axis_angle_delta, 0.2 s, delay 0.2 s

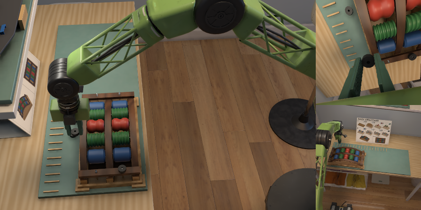R 1005 240 954, 0 0 -100, -98 -19 0, 26. Base. Camera 646 1050 2001, 8 -68 -73, -99 -13 1

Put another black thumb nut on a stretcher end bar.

position: -3.6 3.5 -0.3; rotation: 0.01 0.01 1.00 35.0; gripper: 1.5
base: 0.0 0.0 0.0
